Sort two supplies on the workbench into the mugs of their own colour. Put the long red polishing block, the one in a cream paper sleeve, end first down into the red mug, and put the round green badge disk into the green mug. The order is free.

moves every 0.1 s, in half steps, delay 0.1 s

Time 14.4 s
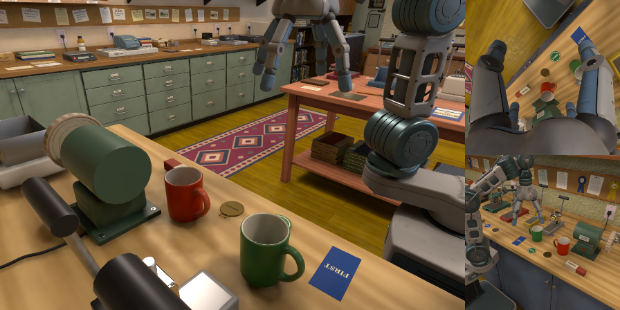C527 R529526389500600500431500427160t500407658i593500658m500593658r407500658e590497403

hold
Ri503500499r497500499
Ri511500495r489500495
Ri518500490r482500490
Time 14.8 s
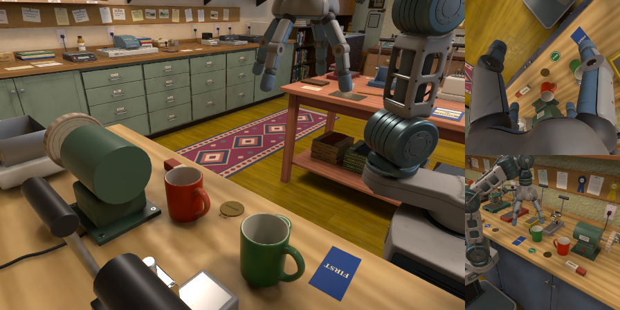C527 R529526389500600500431500427160t500407658i595500657m500593658r405500657e590497403

Ri523500486r477500486
Ri515500490r485500490
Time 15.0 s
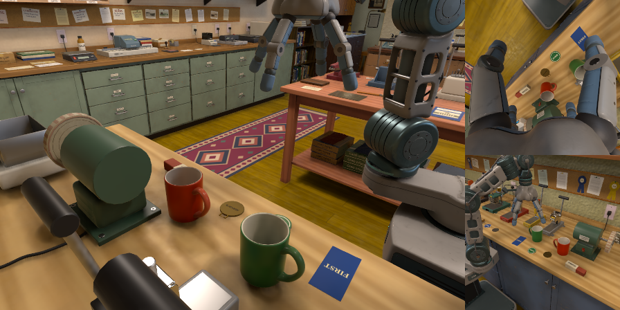C527 R529526389500600500431500427160t500407658i606500652m500593658r394500652e590497403

Ri514500490r486500490
Ri509500492r491500492
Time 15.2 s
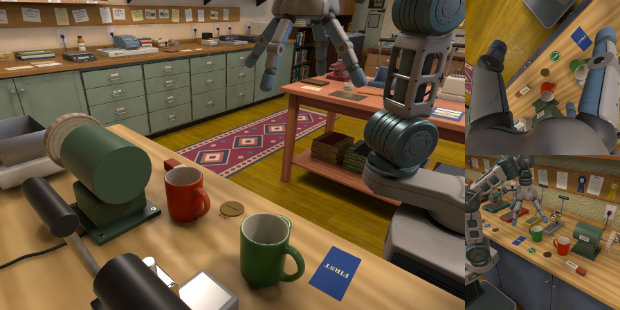C527 R529526389500600500431500427160t500407658i616500645m500593658r384500645e590497403

hold
Rt500501500m500499500
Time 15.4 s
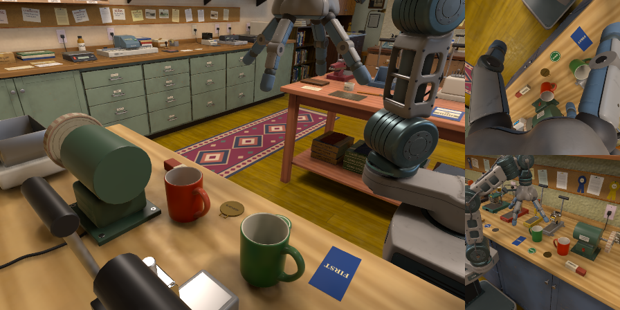C527 R529526389500600500431500427160t500407658i622500640m500593658r378500640e590497403

R501512496t500512500i501500499m500488500r499500499
R499530492500498500500
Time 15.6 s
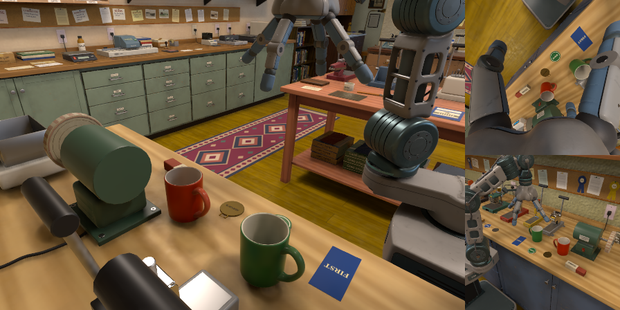C527 R529526389500600500431500427160t500408658i624500638m500592658r376500638e590497403

R498556484500496500500t500511499m500489499
R497578477500494500500t500511499m500490499
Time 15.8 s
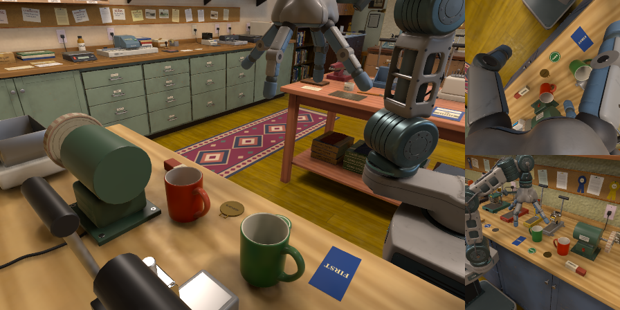C527 R529531388500600500432500427146t500418658i624500638m500583658r376500638e592497403

R499590474500492500500t500512500m500489500
R499594476500490500500t500512500m500488500
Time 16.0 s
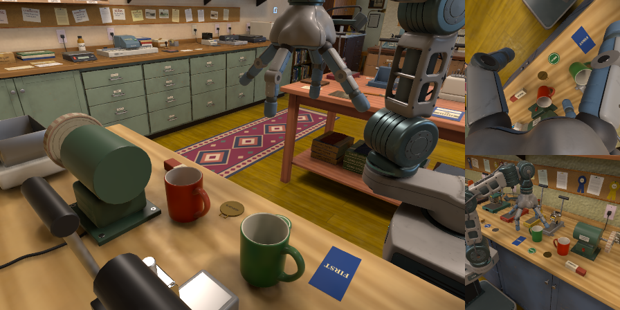C527 R529540386500600500434500425133t500425657i624500638m500577657r376500638e594497404

R499594478500490500500t500506500m500489500
R499594480498490502500t500505500m500495500
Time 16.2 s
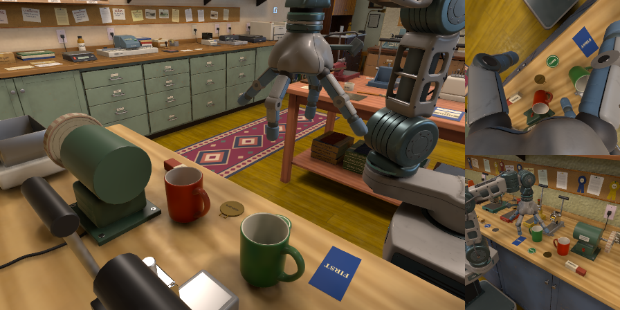C527 R529550383501600501436501423119t500432657i624500638m500570658r376500638e596497405

R498596482500490502500t500501500m500499500
R498596484500490500500t500505500i498500501m500495500r502500501
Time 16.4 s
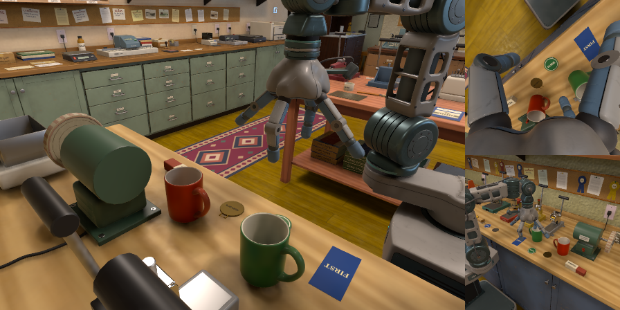C527 R528560381500600500439500421114t500434657i624500638m500567658r376500638e596497406

R498596486498492502500t500501500i500500499m500499500r500500499
R499596490494492503500t500504500i499500501m500494500r501500501
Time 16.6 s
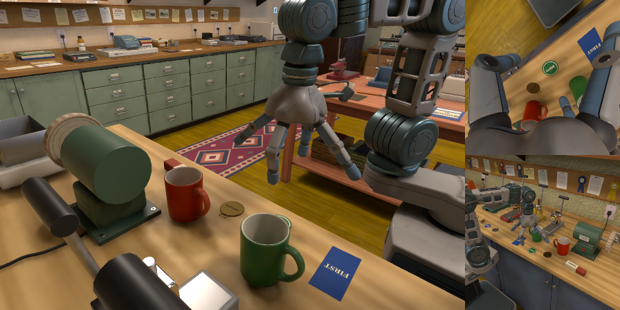C527 R528570379501600500442501419110t500436657i623500639m500565658r377500639e595497405

R503594494491494507500t500499500i501500499m500500499r499500499
R501590496487496510500m500501500
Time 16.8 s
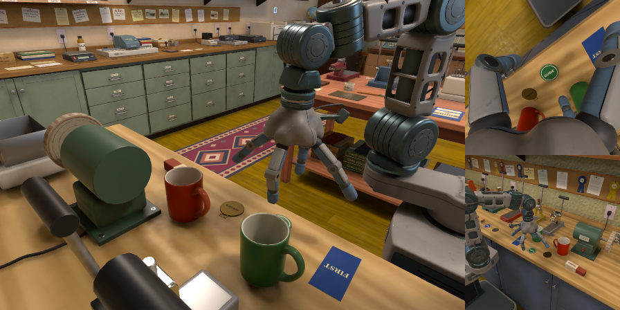C527 R528583378499600497445497417107t500437657i623500638m500563657r377500638e593497405

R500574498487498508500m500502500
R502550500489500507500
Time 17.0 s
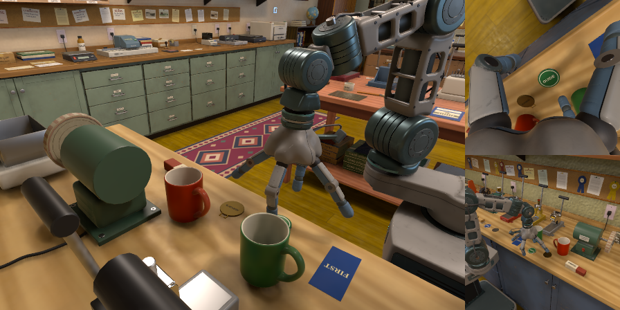C527 R528590378496600494446492416109t500436657i624500638m500564657r376500638e593497406

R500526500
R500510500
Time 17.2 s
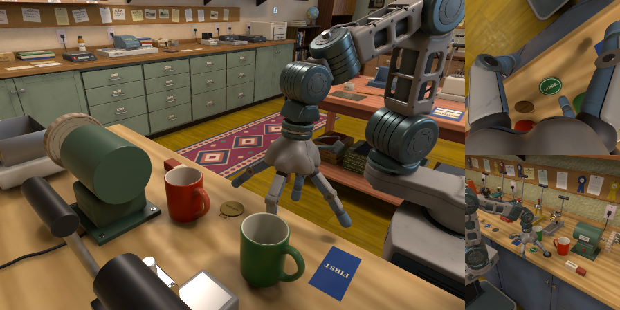C527 R528594378494599491446489417110t500436657i624500638m500565657r376500638e592497406

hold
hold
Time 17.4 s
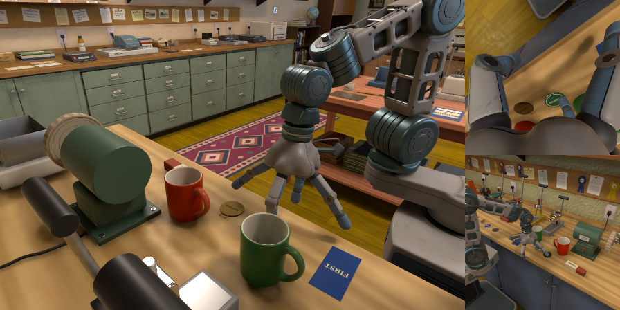C527 R528595378494599490446488417110t500436657i624500638m500565657r376500638e592497406

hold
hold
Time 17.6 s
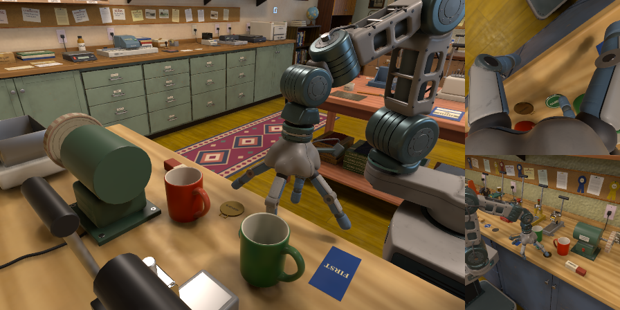C527 R528595378494599490446488417110t500436657i624500638m500565657r376500638e592497406

R498488500502502498500t500503500m500497500
R494478503502504498500t500505500m500495500
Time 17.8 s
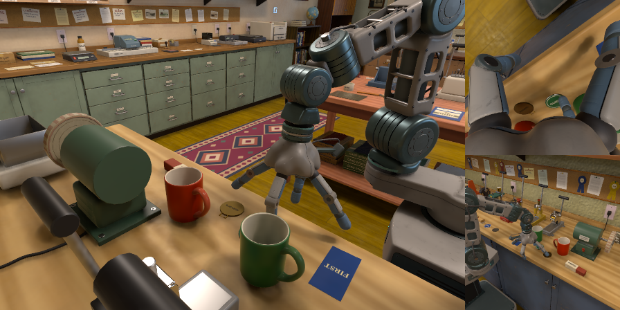C527 R528595378494599490446489417110t500436657i624500638m500565657r376500638e592497406

R477478509504506497500t500505500m500495500
R459486517507508495500t500501500m500499500
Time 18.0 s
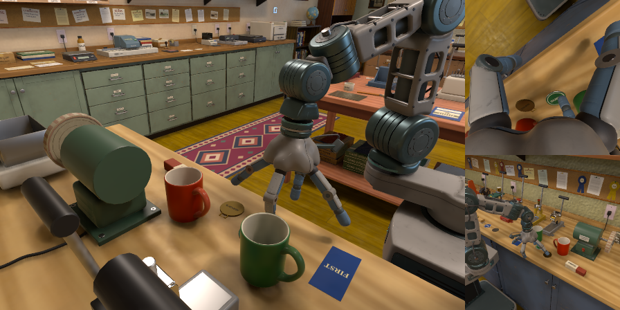C527 R527592378494599492444490418104t500439657i624500638m500562657r376500638e592497406

R447494519507510493500t500504500i500500501m500493500r500500501
R447498517509510493500t500501500m500499500
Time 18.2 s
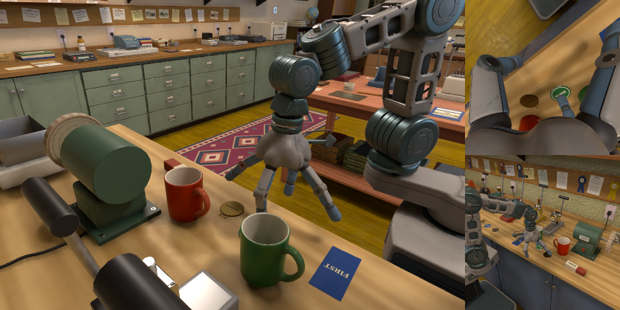C527 R522591380497600494441493419101t500440657i624500638m500561657r376500638e589497405

R465500493509510493500t500504500i499500501m500494500r501500501
R483500463509512495500t500501500i500500499m500501500r500500499
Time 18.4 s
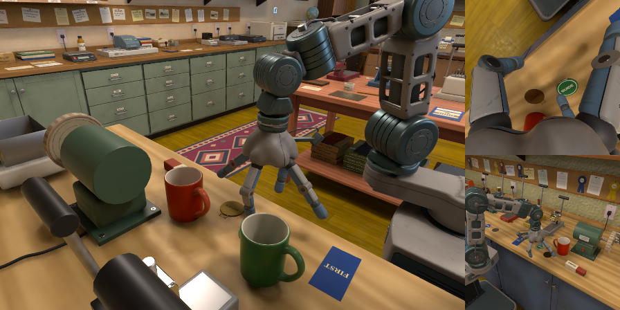C527 R517591382499600497438497421097t500442657i624500638m500558657r376500638e583498403

R497500445509512495500t500500501i500500499r500500499
R503502444509510495500t500499500i501500499m500501500r499500499
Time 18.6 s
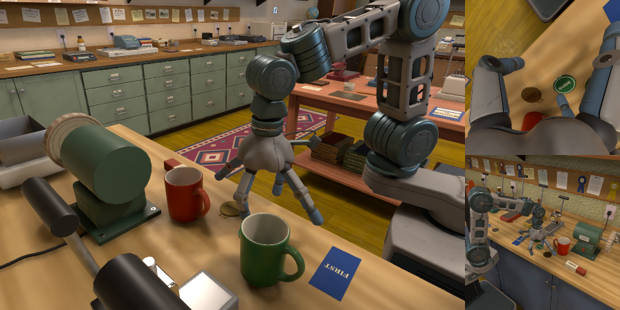C527 R516591377501600500435501424095t500443657i623500638m500557657r377500638e579499400

R504508456506506497500i500500501r500500501
R504514472504504499500
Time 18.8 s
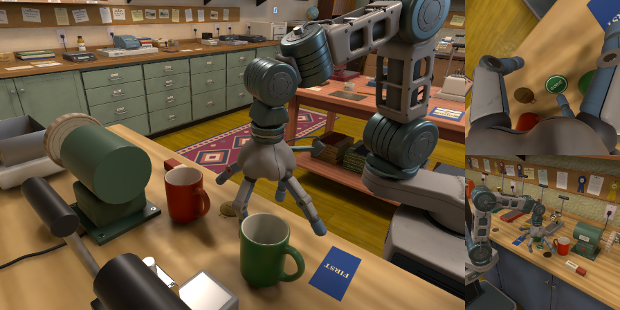C527 R516591371503600503432504427096t500442658i624500638m500558657r376500638e577499396

R504510488i500500501r500500501
hold
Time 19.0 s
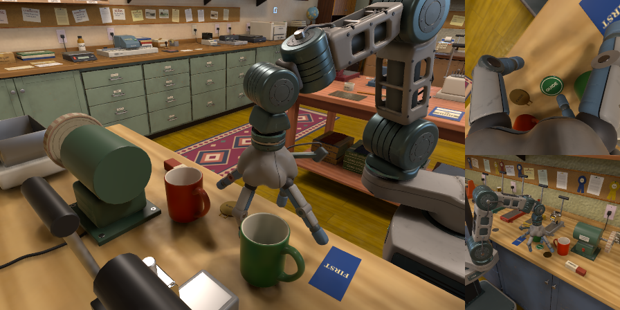C527 R516592369504600504431506428096t500442657i624500638m500558657r376500638e575500393

hold
R500500502
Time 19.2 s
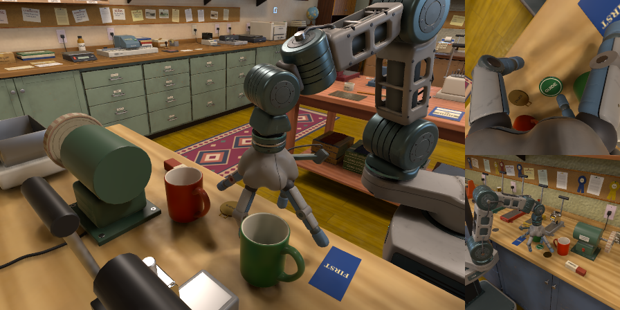C527 R517593369504600504431506428096t500442657i624500638m500558657r376500638e575500393

hold
hold
hold
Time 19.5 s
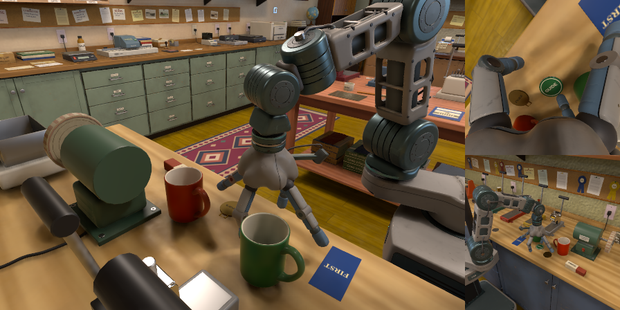C527 R517593369504600504431506427096t500442657i624500638m500558657r376500638e575500393

R496502498
R494504497
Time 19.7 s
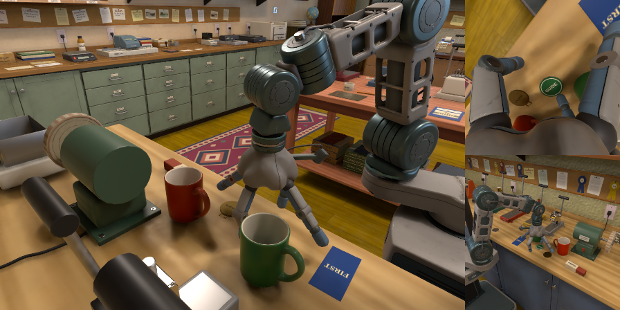C527 R516593369504600504431506427096t500442657i624500638m500558657r376500638e575500393

R492504497
R492504497
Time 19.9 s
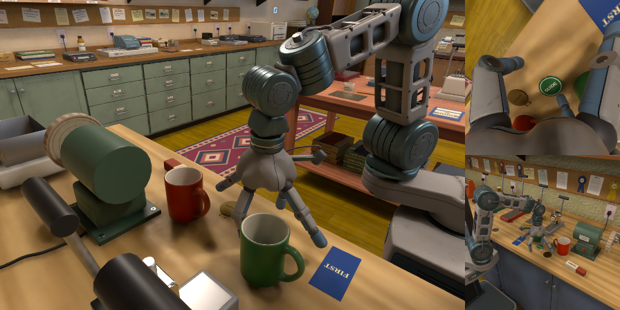C527 R516593369504600504431506427096t500442657i624500638m500558657r376500638e574500393

R493504495
R493504495
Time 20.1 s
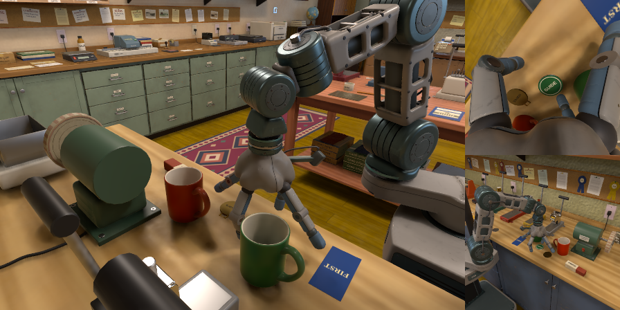C527 R515594368504600504431506427096t500442657i624500638m500558657r376500638e574500392

R496506498
R498508500
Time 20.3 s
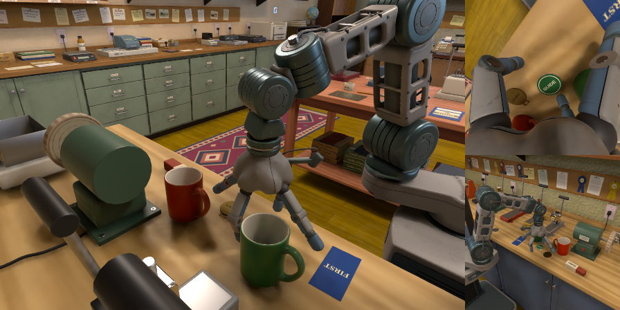C527 R514594368504600504431506427096t500442657i624500638m500558657r376500638e573501392

R500510500
R500510500
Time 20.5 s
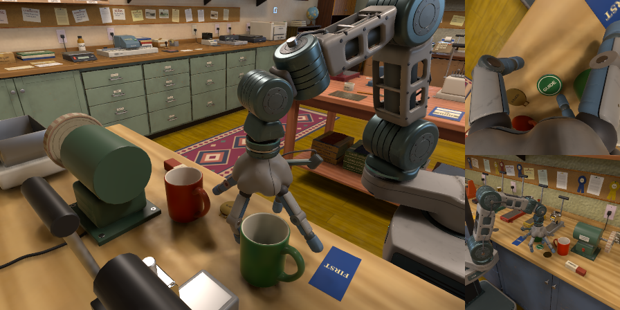C527 R514595368504600504431506427096t500442657i624500638m500558657r376500638e572501391

R500510500
R500508502
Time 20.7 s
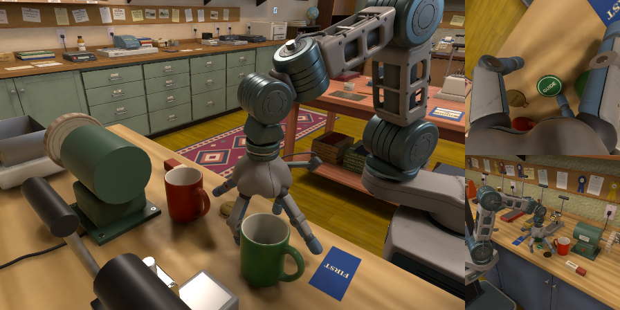C527 R514596368504600504431505427096t500442657i624500638m500557657r376500638e572501391

R502500502m500501500
hold
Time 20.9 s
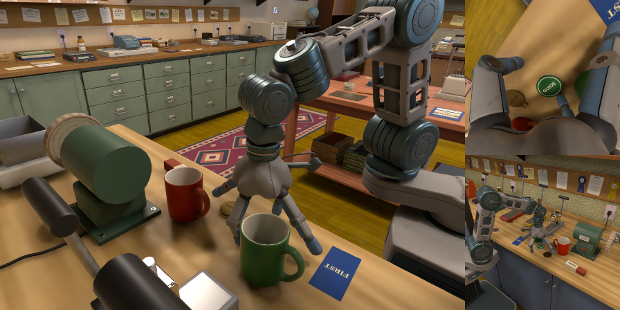C527 R514596368503600503432505427096t500442657i624500638m500557657r376500638e572501391

R500498500
hold
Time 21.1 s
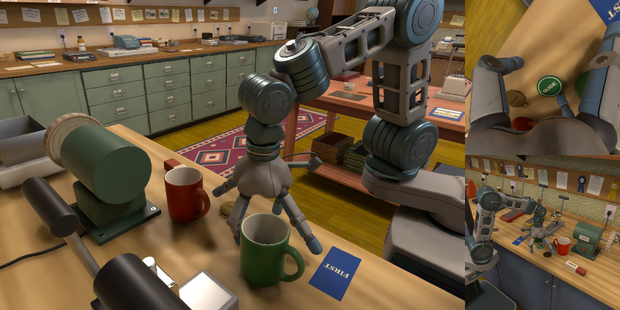C527 R514596368503600504431505427097t500442657i624500638m500558657r376500638e572501392

hold
hold
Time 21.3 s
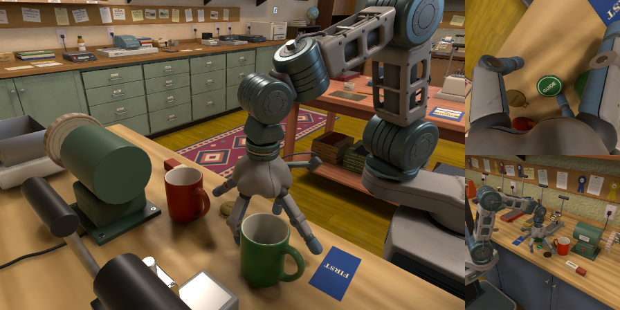C527 R514596368504600504431505427097t500442657i624500638m500558657r376500638e572501391

R505500505
R511500511
R516500518
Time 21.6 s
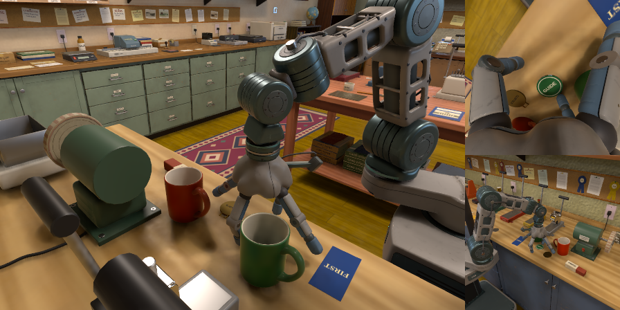C527 R514596368504600504431506427097t500442657i624500638m500558657r376500638e572501391

R519500523
R521500523
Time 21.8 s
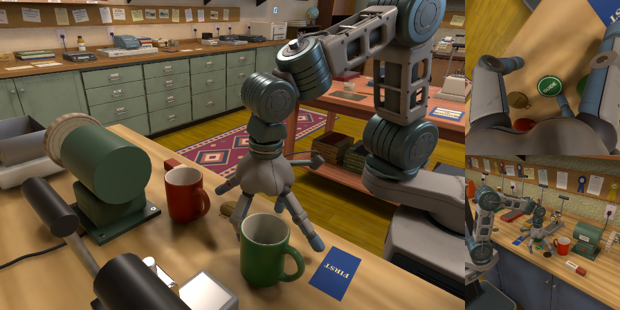C527 R516596370504600504431505427097t500442657i624500638m500558657r376500638e574500393

R523498523
R523500523
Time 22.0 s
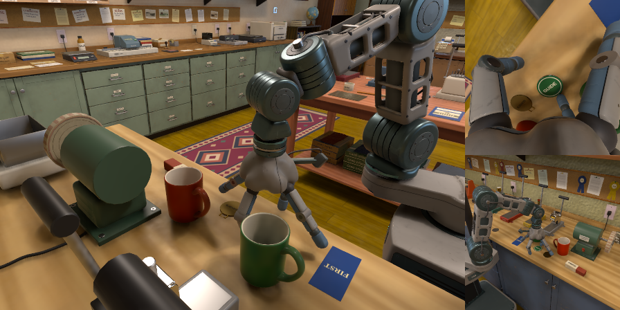C527 R518596372504600504431505427097t500442657i624500638m500558657r376500638e576500395

R523500523
R523500525
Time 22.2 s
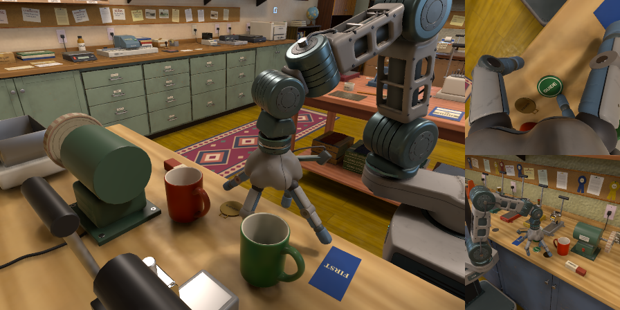C527 R521596375503600504431505427097t500442657i624500638m500558657r376500638e578499396

R521500523
R518500518
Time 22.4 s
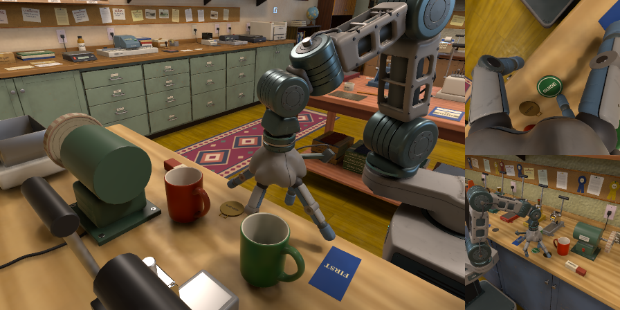C527 R523596377503600504431505427097t500442657i624500638m500558657r376500638e581499398

R512500514
hold
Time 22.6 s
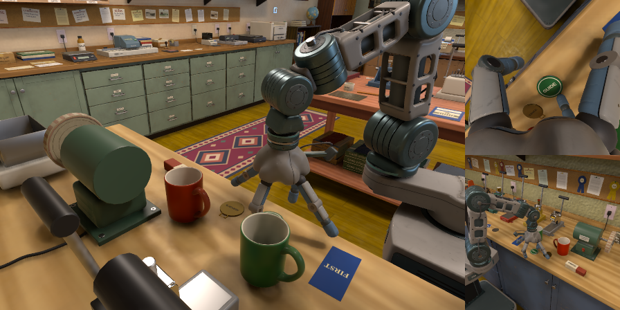C527 R525596379503600504431505427097t500442657i624500638m500558657r376500638e583498400

R502500502
hold
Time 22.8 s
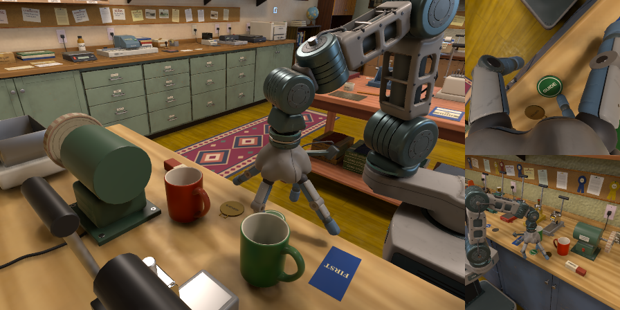C527 R526596380504600504431505427097t500442657i624500638m500558657r376500638e583498400

hold
R501502504496500503500t500502500m500496500
R505506505491500509500t500506500i497500502m500491500r503500502
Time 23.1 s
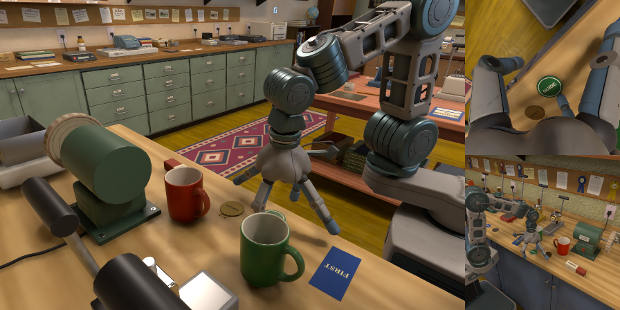C527 R526596380504600504431505427097t500442657i624500638m500558657r376500638e583498400

R507506507489500511500t500501500i500500499m500498500r500500499
R507506505489500509500t500505500i499500501m500494500r501500501
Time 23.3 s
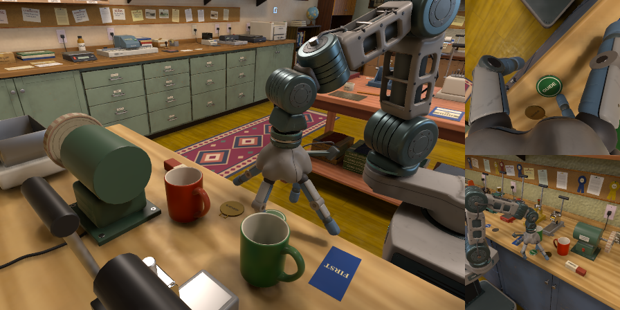C527 R526597381501600501431501427092t500444657i623500639m500555657r377500639e586498402

R505506505491500509500t500508499i495500504m500489499r505500504
R505504505491500509500t500507499i493500505m500491499r507500505
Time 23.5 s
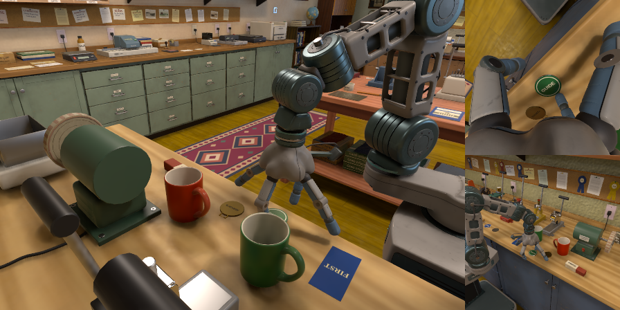C527 R527597381497600497431496427088t500446657i623500639m500553657r377500639e588497404

R505504507491500509500t500509499i493500505m500488498r507500505
R505504507491500509500i493500505m500493499r507500505
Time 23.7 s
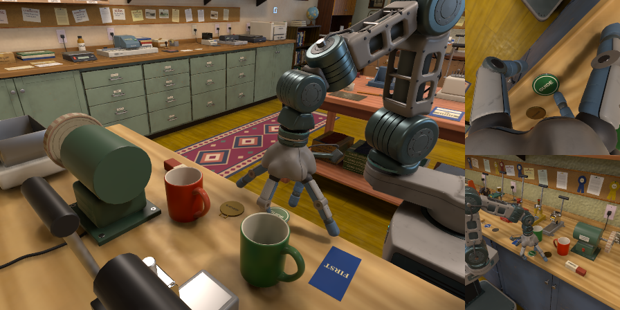C527 R527598381494600494432491428075t500452657i619500642m500546657r381500642e590497406

R503504506489500509500t500508499i494500505m500490498r506500505
R505504505489500509500t500500501i508500494m500500501r492500494
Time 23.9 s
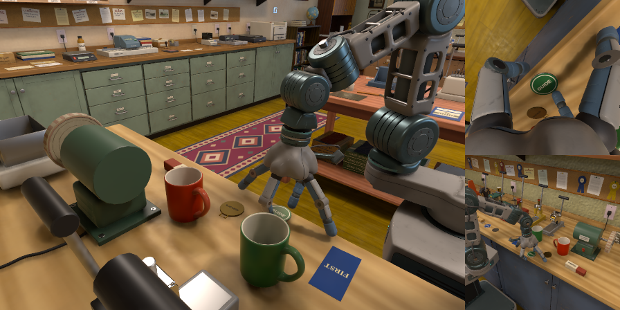C527 R527598382491599491432487428065t500456656i615500645m500541656r385500645e593497407

R505506507489500509500t500502500i507500495m500496500r493500495
R505504505489500511500t500498501i510500492m500504502r490500492
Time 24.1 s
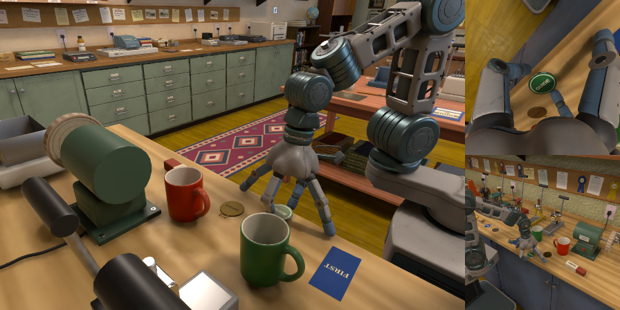C527 R528599382488598487432482429059t500459656i614500646m500537655r386500646e595497409

R505504507489500511500t500502500i504500497m500498500r496500497
R505504505489500511500t500505499i496500503m500494499r504500503
